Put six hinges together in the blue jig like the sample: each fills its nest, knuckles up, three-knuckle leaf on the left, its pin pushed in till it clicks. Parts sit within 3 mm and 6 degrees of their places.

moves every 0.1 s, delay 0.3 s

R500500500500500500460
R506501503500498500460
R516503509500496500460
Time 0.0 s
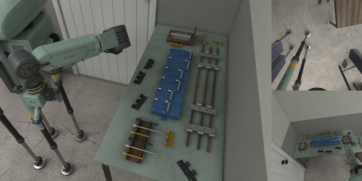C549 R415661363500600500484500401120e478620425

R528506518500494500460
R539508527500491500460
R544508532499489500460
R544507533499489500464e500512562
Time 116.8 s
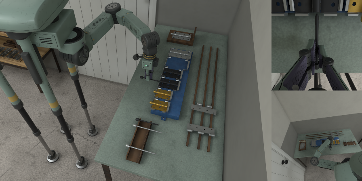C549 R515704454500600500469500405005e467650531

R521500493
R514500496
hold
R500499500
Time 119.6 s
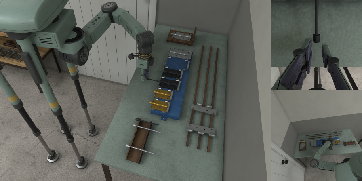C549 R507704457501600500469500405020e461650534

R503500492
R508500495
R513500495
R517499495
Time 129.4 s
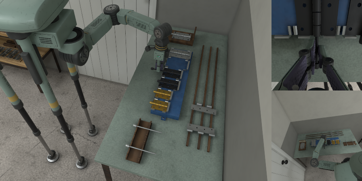C549 R530704473500600500469500405007e464653533

R489500504
R477500507
R467501510
R462501512
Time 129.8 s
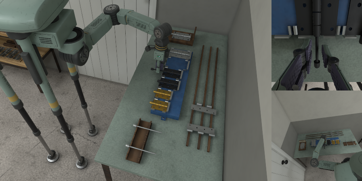C549 R530704473500600500469500405020e463653533

R470501509
R480501504
R489502497
R494501492
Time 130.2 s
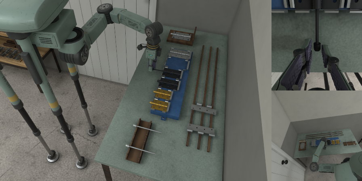C549 R518704477501600500469500405020e452654538

R500500491
R505500493
R510500494
R513499494
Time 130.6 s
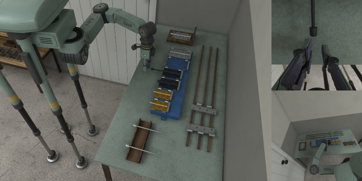C549 R512704476500600500469500405020e448654540

R518499494
R523499493
R526499492
R525499492
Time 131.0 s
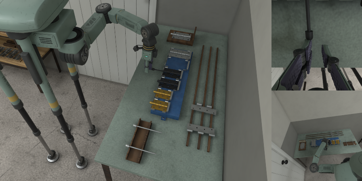C549 R515704474500600500469500405020e452654538

R521498493499500498500
R516498495
R513498496
R510498497
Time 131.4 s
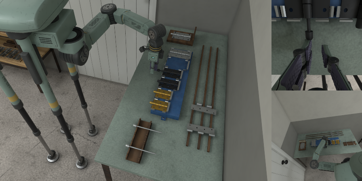C549 R523704471498600500470500405020e460653534

R507498498
hold
hold
R505500498
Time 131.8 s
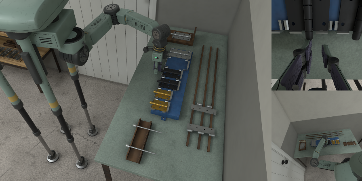C549 R527703470498600500470500405020e464652533

hold
R502498499
R497496501
R496493501
R498491500500501499538
R509487490
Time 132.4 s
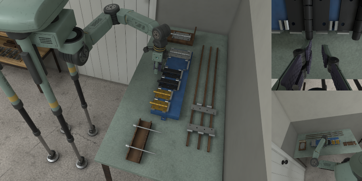C549 R527703470499600500470500405020e464652533

R521484478501500500500
R530488467
R535494461501500500500
R538499458501500499500
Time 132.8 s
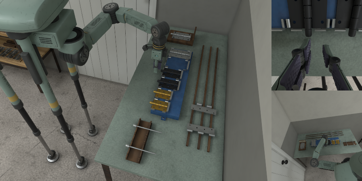C549 R527699468500600500469500405027e464650532

R538500459
R538500459501500499500
R538500459
R538500459501500498500
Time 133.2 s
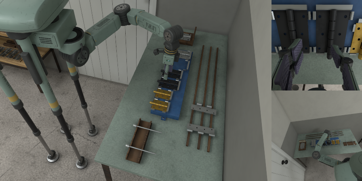C549 R541696453500600501469501405058e482646519

R537500459501500498500
R538501458
R538501459501500499500
R538502460
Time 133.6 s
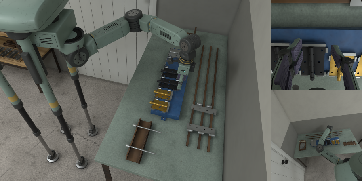C549 R559695433500600503469503405058e500645495

R537502460501500498500
R530506468
R521509478501500498500
R512508489
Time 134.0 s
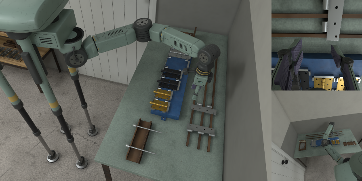C549 R575696416500600504469504405058e509645470

hold
hold
hold
R501510500
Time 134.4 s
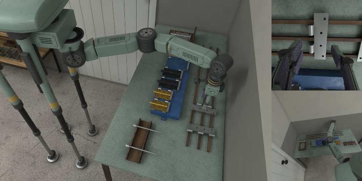C549 R582698407501600505469505405058e511647459

R501519500
R501523500
R500519500
R500514500
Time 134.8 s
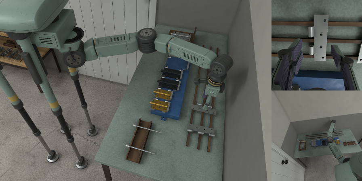C549 R583699407502600505469506405058e511647459

R500508501500500500481
R500504500
R500502500
hold
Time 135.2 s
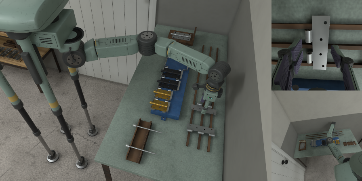C549 R583708407502600505469506405058e511651460

hold
hold
hold
R500501501500500500492
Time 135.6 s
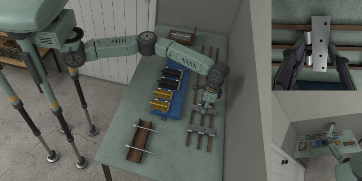C549 R583709407502600505469506405046e511652460

hold
hold
hold
R500490500
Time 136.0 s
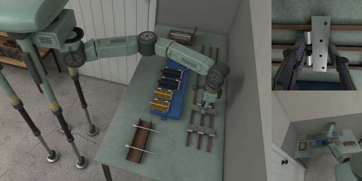C549 R583709407502600505469506405046e511652460

R500479502500500500490
R496469511
R491469525
R487479539
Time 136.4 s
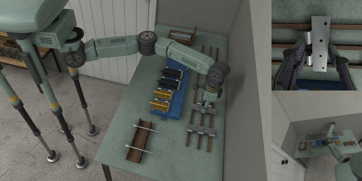C549 R583706408501600505469506405046e511651460

R484490547
R483497551
R482499553
R482499553
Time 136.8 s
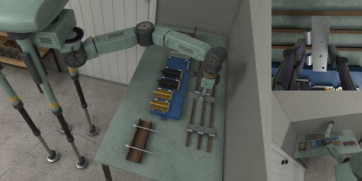C549 R578696422502600505469506405046e508645476

R482500552
R482500552
R482500552
R483499551
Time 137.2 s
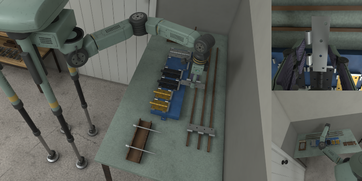C549 R572696442502600505469506405046e501644493

R483500552
R482501553e470505533
R483503550
R487507538
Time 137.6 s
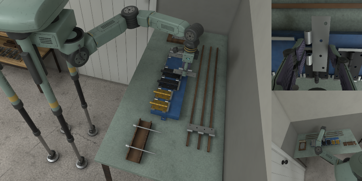C549 R563696466502600505469506405046e487644513

R492510523
R496507511
R499502503
hold
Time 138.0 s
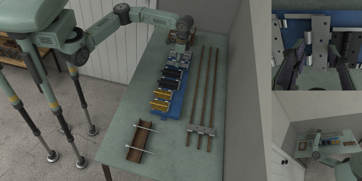C549 R558698482502600505469505405046e479646522

hold
R500503500
R500507500
R500508500
R500507500
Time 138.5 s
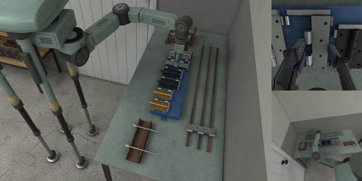C549 R557699484502600506469506405046e477647523

R500505500
R500504500
hold
R500501500500500499510
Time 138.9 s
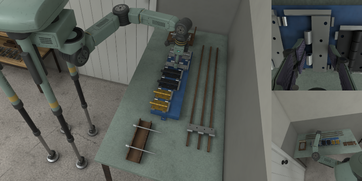C549 R558702484502600505469506405046e477649523

R500501500500500500506
hold
hold
hold
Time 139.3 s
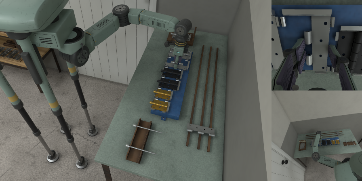C549 R558703484502600506469506405047e477649524

hold
R500492500
R501484497500500500507
R503481482
R505485465499499500500
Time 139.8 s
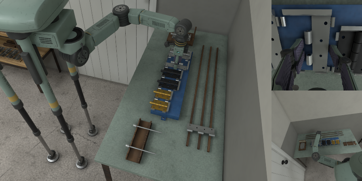C549 R557703484502600505469506405052e477649524

R507491452498499500500
R508496447
R508499445498499501500
R508500444
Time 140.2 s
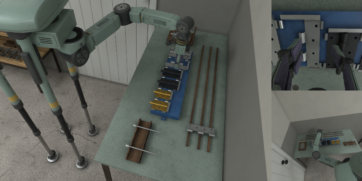C549 R559697476502600505470505405059e481646520

R508500445498499500500
R508500444498499500500
R508500444
R508500446498500500500
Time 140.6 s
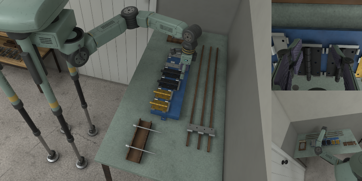C549 R562696454500600503471503404059e492645508

R507500446498500500500
R507501445498499500500
R508500444498499500500
R508500444498499500500
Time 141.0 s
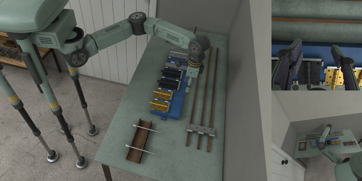C549 R566696427500600500472500404059e503645489

R508500445498499500500
R508500444
R508501444498499499500
R508503448498499499500
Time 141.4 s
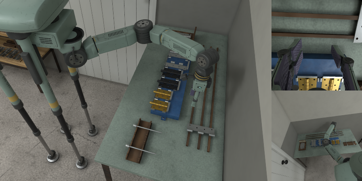C549 R568696407499600498473498404059e508645474

R506506459
R504508474499500499500
R503506487
hold
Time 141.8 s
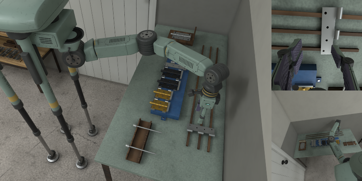C549 R571696383498600496475495403059e511646451

hold
hold
hold
R500509500
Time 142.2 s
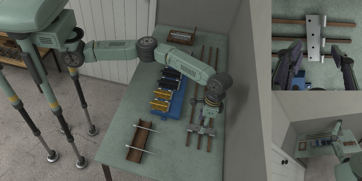C549 R572699376499600495475495403059e511648444

R500519500
R501523500
R501519500
R500513499
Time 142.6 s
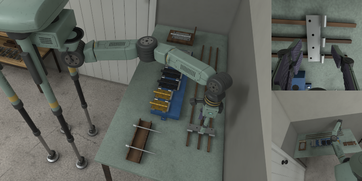C549 R572700376499600495475495403059e511648444

R499508500499500500480
R500503500
R500501500
hold
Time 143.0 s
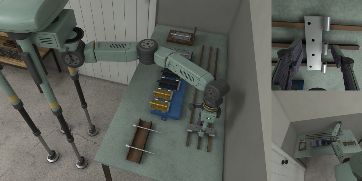C549 R573708376499600495475495403059e511653445

R500501500
hold
hold
R500491500
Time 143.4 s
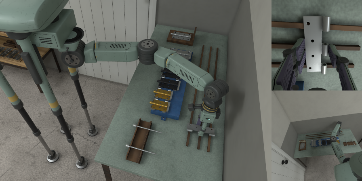C549 R573709376499600494475494403046e511653446

R500479500500500500490
R500469500
R499468500
R500473500
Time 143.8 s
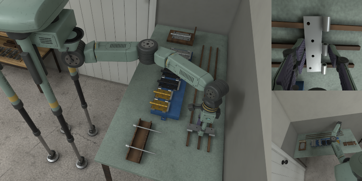C549 R573708376499600494475494403046e511652446

R500481500
R500491500
R500497500
hold
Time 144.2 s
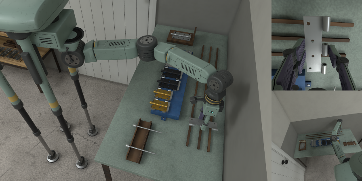C549 R573695376499600494475494403046e510645444

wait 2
B501501500
B501505500
B501511500
B500520500
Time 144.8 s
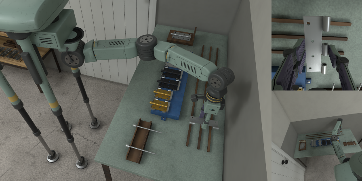C549 R573693376499600494475494403046e510645443

B501527500
B501533500
B502537501
B502539501
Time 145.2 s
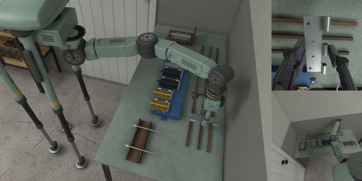C549 R574693383499600494475494403046e512645451

B502538500
B502536500
B502532500
B501526501
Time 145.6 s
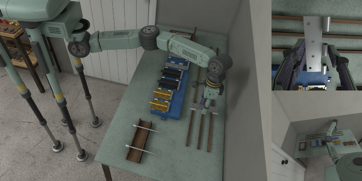C549 R578693400499600494475494403046e515645467

B501520500
B500512500
hold
hold
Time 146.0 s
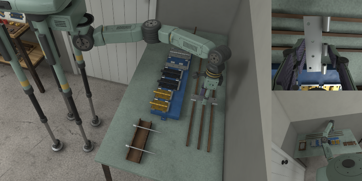C549 R580693411499600494475494403046e518645478

hold
hold
hold
R500499500
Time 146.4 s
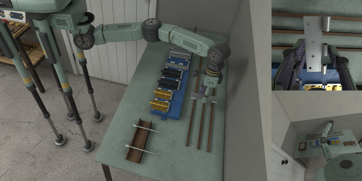C549 R580693412499600494475494403046e518645479

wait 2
R497499510
R494500522
R491499536500501500500
R489499544
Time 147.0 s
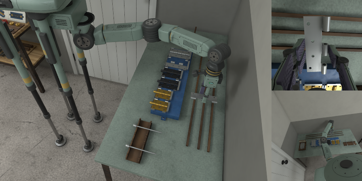C549 R580693413499600494475494403046e518645481

R488499549500501501500
R487500549
R487500550500501501500
R487500550
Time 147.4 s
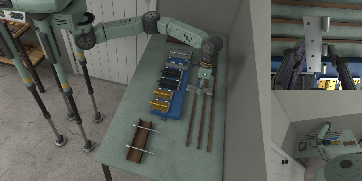C549 R576693428500600494474494404046e518645496

R487499549500501501500
R487499549501501501500
R488499550501501501500
R488500549500502501500
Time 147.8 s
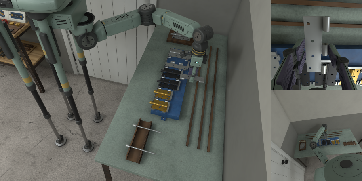C549 R571693449500600494473494404046e513645518

R487500549
R487500548500501501500
R488503549501501501500
R489508545
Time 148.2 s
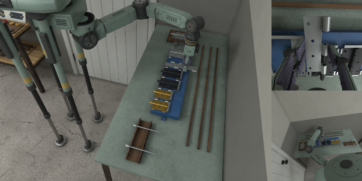C549 R565693472499600494471494405046e503646539

R492513533
R495515518500501500500
R498510507
hold
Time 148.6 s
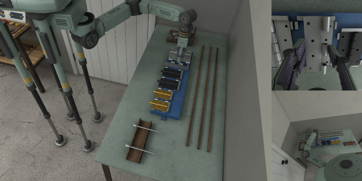C549 R561696490499600494470494405046e493648552

R500499500
hold
hold
hold
hold
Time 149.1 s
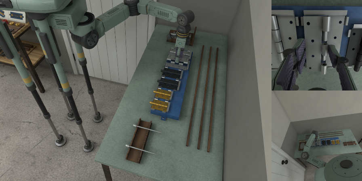C549 R560699492499600494469494405046e492649553

R500500499
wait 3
R499501500
R499503500
R500504500
R501505500
R500505500
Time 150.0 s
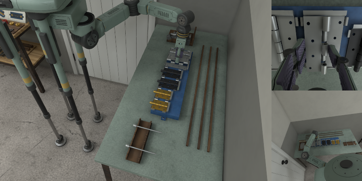C549 R560699492499600494469494405046e492650553

R500506500
R500505500
R500504500
hold
